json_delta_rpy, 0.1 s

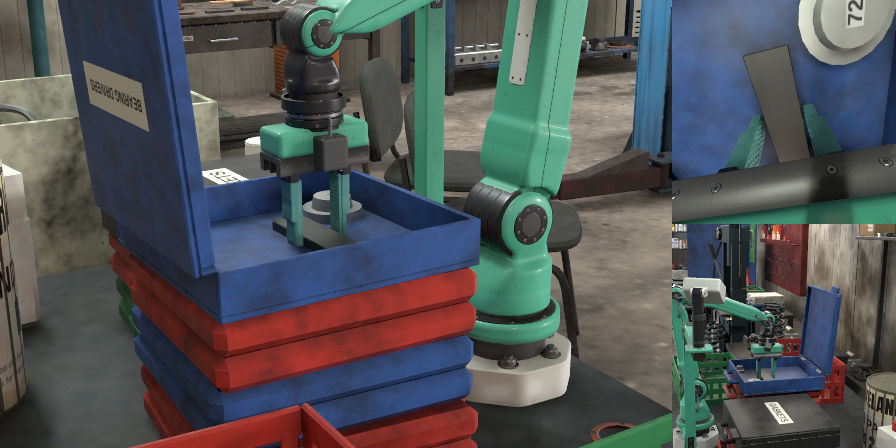R 268 9 247, 0 0 -100, -100 -6 0, 45. Camera 752 1006 601, -43 -85 -30, -89 46 -2

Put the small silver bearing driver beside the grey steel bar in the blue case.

{"arm": {"position": {"x": -2.4, "y": 2.6, "z": 19.1}, "rotation": {"roll": 0.0, "pitch": 0.0, "yaw": 1.5}, "grip": 0.50}}
